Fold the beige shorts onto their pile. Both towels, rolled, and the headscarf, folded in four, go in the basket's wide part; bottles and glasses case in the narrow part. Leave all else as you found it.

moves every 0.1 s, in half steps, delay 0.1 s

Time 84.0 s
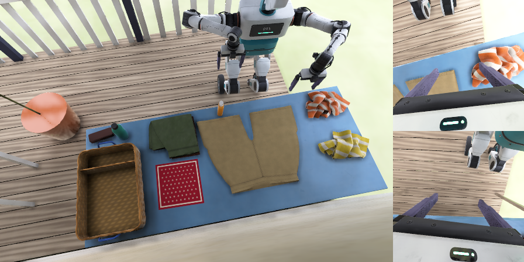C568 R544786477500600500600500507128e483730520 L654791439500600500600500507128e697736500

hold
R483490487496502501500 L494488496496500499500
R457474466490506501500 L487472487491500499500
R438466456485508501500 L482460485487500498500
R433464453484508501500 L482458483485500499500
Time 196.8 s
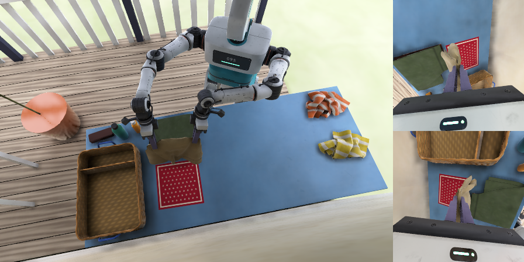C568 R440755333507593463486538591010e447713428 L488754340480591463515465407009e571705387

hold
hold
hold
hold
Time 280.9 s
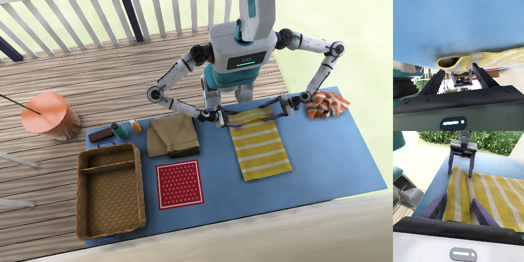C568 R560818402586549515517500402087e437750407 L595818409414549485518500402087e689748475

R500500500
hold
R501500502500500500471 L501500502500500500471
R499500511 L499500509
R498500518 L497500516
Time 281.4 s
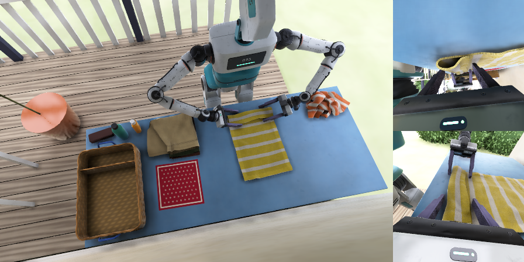C568 R560818403586549515517500402087e437750407 L595818410414549485518500402084e689748475

R496500514 L498500513
hold
hold
hold
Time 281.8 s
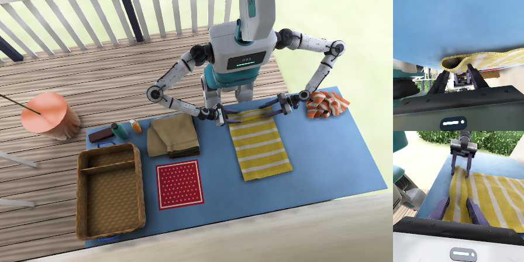C568 R560818404586549515517500402058e437750408 L595818412414549485518500402058e689747476

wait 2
R499500509502500499490 L499500509500500500490
R498500518502500499490 L498500518500500500490
R497500516499500498490 L496500514500500500490
hold
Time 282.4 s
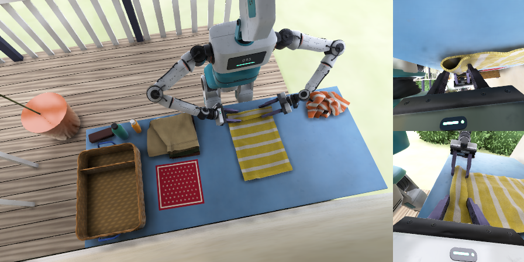C568 R560818407586548515517500402056e436750409 L595818414414549485518500402058e689747478

R500500500500500500490 L500500500500502500490
R501498497500500500490 L502500499500502500490
R500500500500500500490 L500500500500500500490
L500500500500500500490
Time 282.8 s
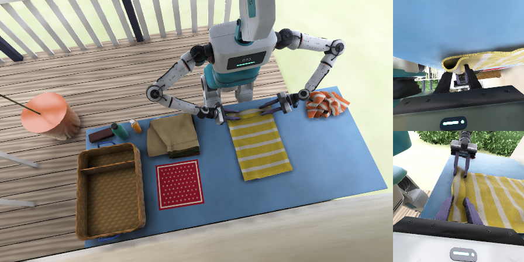C568 R559817407586548515517500402038e436750409 L595818414414549485517500401037e689747478

L500500500
hold
hold
hold
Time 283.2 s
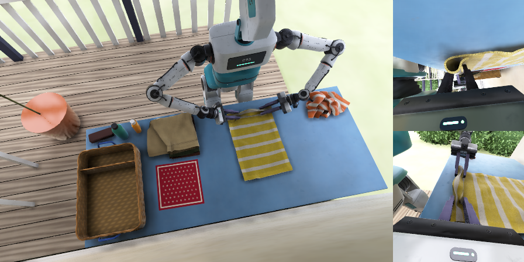C568 R559818407586548515517500402028e436750409 L595818414414549485517500401028e689747478

R499500509500500500490 L499500509500500500490
R498500518500500500490 L498500518500500500490
R497502516501500502490 L498500513500500500491
R498502507501500502490 L499500504500500500491
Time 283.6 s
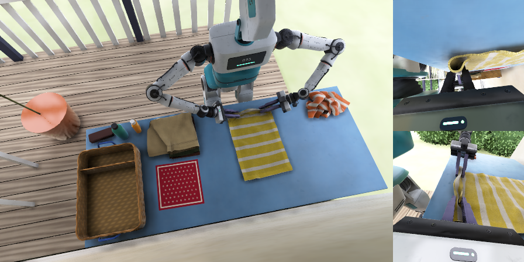C568 R559817409586548515517500401011e435750409 L594818416414549485517500401018e689746479

R498504501500500500495 L500500500500500500491
R498504501500500500495 L500500500500500500493
L500500500500500500495
hold
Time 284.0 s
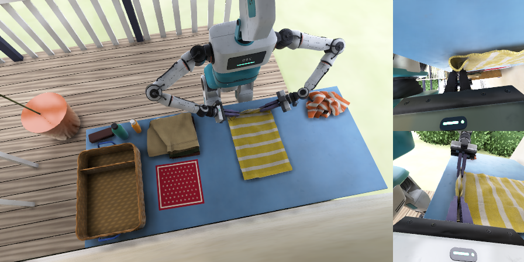C568 R559817410587548515517499401007e435750410 L594817416414549485517500401006e689746480

hold
R500488494502500495500 L503484490498500507500
R501470485502500489500 L505466484498500513500
R502460480502500487500 L504458482497500516500e502492499
R501460483502500487500 L504460482497500516500
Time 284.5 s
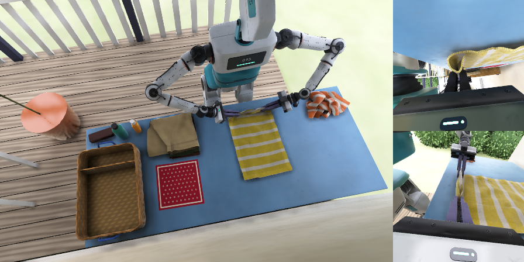C568 R559813407589543515517500401007e433752413 L595813414411543485517500401006e689746480

R501474489501500489500 L504476488
R501492496501500496500
hold
R498500501
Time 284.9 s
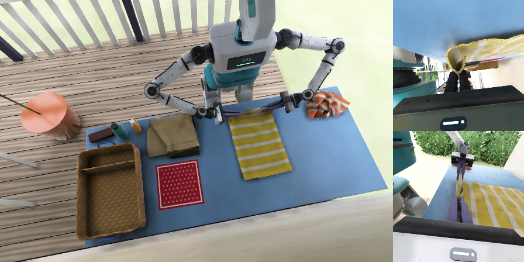C568 R560809406591537516517500402007e432753414 L595808412409538484517500401006e689746479

hold
R498500501516506503500 L501500502516492503500
R497500499547520507500 L501500502548480509500
R499500498572530511500 L502500499572470513500
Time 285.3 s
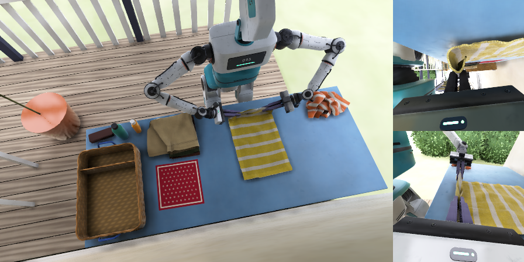C568 R559808406591537516511516402007e432752414 L595808412409537484524516404006e689746480

R499502498581532515500e505480484 L502500499580468513500
R499500498581534515500 L502500499580468513500
R497500499581534515500 L500500500581466515500
R499500503581534515500 L501502502583466514500
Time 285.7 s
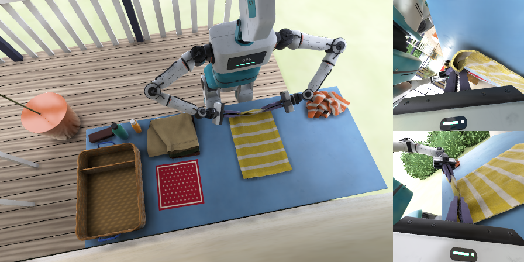C568 R560808406591537516484569430007e433749411 L595808412409537484539569439006e689745479

R498500501581534515500 L503500501583466514500
R497502499581534515500 L504500499583466514500
R497502499581532515500 L502500499581466515500
R497500499581532515500 L502502499581466515500
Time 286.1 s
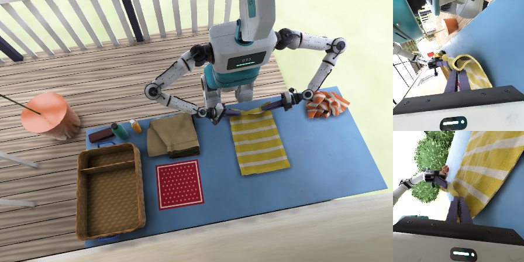C568 R560809406591537516464593488007e435746409 L595808412408537484537593501006e689744478

R497500499584534516500 L504502501583466514500
R498502501584534516500e509476484 L504500501582466512500e499504504
R498502501581534515500 L504500499582466512500
R497500499581534515500 L504502501581466515500
